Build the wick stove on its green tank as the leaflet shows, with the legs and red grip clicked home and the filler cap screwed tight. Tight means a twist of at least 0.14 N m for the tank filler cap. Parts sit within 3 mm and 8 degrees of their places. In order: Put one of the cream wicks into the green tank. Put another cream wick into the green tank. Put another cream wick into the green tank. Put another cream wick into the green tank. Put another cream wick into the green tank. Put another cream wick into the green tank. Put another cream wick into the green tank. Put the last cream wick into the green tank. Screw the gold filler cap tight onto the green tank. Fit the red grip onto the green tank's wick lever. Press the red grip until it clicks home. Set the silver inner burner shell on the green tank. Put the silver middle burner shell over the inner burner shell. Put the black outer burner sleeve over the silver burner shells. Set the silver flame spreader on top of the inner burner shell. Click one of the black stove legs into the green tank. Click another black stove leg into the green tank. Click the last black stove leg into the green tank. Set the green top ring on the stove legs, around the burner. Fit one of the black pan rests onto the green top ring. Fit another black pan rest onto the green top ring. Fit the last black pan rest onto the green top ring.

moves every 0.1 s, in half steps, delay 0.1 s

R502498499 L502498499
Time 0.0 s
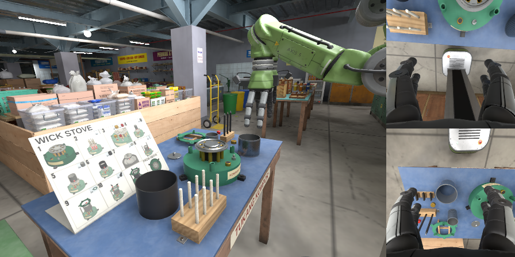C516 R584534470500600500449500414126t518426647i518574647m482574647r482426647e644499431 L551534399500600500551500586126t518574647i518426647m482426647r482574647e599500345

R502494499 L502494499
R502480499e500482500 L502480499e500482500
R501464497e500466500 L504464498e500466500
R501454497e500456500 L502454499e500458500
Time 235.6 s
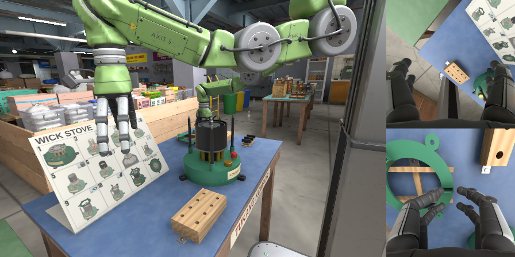C516 R512585531501600499584498446024t518480646i518520646m482520647r482480647e569501484 L458530347500600500480500598126t518583641i518418642m482418642r482583642e532487361

R502498499
hold
R502498499t500497500i500503500m500503500r500497500
R501500506t500491500i500508500m500509500r500491500
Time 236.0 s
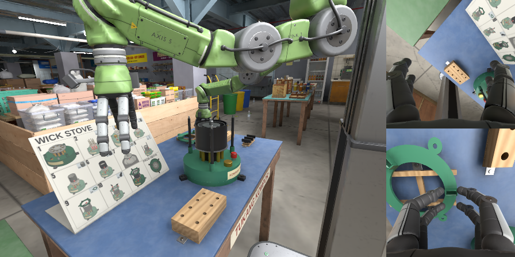C516 R512586532500600500583500445024t518480646i518520646m482520647r482480647e569501485 L459530347500600500480500598126t518583641i518418642m482418642r482583642e532487361

R499500512500502500500t500490500i500509500m500510500r500490500
Ri500507500m500507500
R501498502501502502500
hold
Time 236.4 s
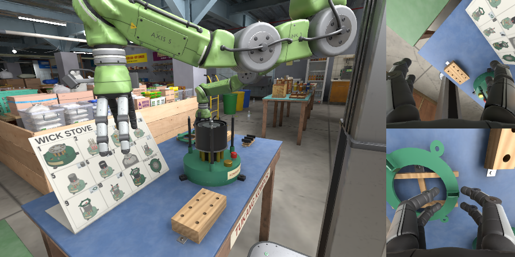C516 R511586534501600500583500444042t518470646i518528647m482529647r482471647e568500486 L458530347500600500480500598126t518583641i518418642m482418642r482583642e532487361

hold
hold
hold
R500498500
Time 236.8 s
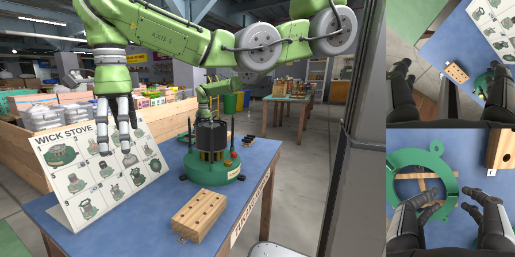C516 R512586533500600501583500444044t518470646i518530647m482530647r482470647e568501486 L459530347500600500480500598126t518583641i518418642m482418642r482583642e532487361

hold
R500498500
hold
hold
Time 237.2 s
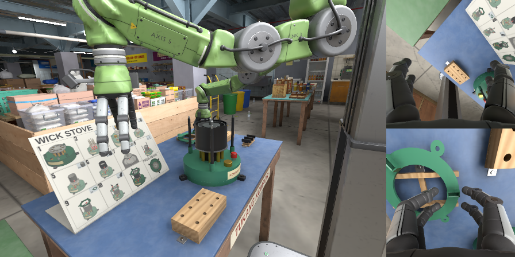C516 R511586534500600501583500444044t518470646i518530647m482530647r482470647e568500486 L458530347500600500480500598126t518583641i518418642m482418642r482583642e532487361

hold
R503502496
R503508494
R504526495498498501500
R502542499e478480519
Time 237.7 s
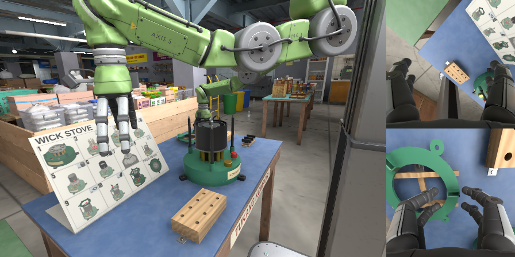C516 R511587533500600501583500444044t518470646i518530647m482530647r482470647e568501486 L459530347500600500480500598126t518583641i518418642m482418642r482583642e532487361

R503544501500500500500
R500530500
R504518498
hold
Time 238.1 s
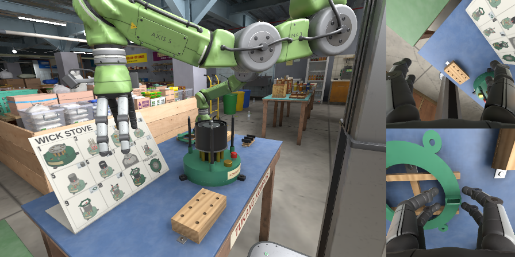C516 R511595533500600500583500444044t518470646i518530647m482530647r482470647e564497489 L458530347500600500480500598126t518583641i518418642m482418642r482583642e532486361

R504500498
hold
hold
hold
